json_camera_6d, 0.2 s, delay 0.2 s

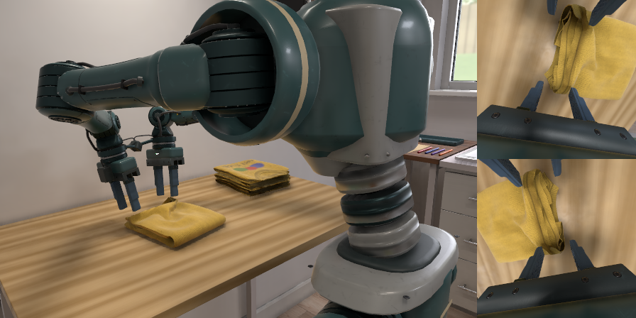R -199 91 1043, 6 100 3, -75 3 66, 51. L -278 116 949, 22 95 22, 75 -2 -66, 51. Base. Camera 1186, -2 -97 -23
{"right": {"position": [-0.199, 0.091, 1.043], "rotation": [-0.658, 0.067, -0.750, -0.750, 0.027, 0.661], "gripper": 0.051}, "left": {"position": [-0.278, 0.116, 0.949], "rotation": [0.626, -0.309, 0.716, 0.748, -0.022, -0.664], "gripper": 0.051}, "base": [0.000, 0.000, 0.000]}

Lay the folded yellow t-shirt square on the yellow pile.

{"right": {"position": [-0.197, 0.107, 1.046], "rotation": [-0.658, 0.066, -0.750, -0.749, 0.036, 0.661], "gripper": 0.051}, "left": {"position": [-0.278, 0.133, 0.951], "rotation": [0.633, -0.302, 0.713, 0.742, -0.027, -0.670], "gripper": 0.051}, "base": [0.000, 0.000, 0.000]}
